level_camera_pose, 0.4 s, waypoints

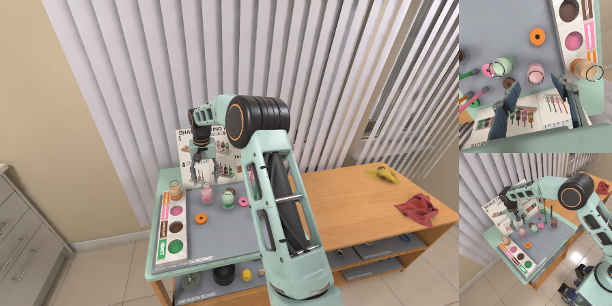R -102 549 606, 0 100 0, -99 0 -16, 74. Base. Camera 699, 0 57 82, 100 0 0
R475637402500600500401500484074 B500500500

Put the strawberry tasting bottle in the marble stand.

R475651402
